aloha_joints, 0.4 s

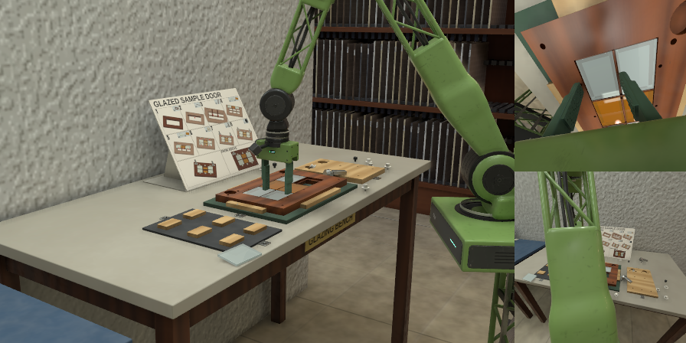R joints 5 28 132 0 20 116, 624 -49 34, -1 0 -100, 85 -52 -1, 62. Torso joints 558. Base. Camera 582 1550 497, 6 -97 -25, -100 -6 0
[0.087, 0.493, 2.300, 0.006, 0.354, 2.027, 0.60, 0.558, 0.000, 0.000, 0.000]

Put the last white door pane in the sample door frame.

[0.087, 0.462, 2.288, 0.005, 0.396, 2.029, 0.60, 0.558, 0.000, 0.000, 0.000]
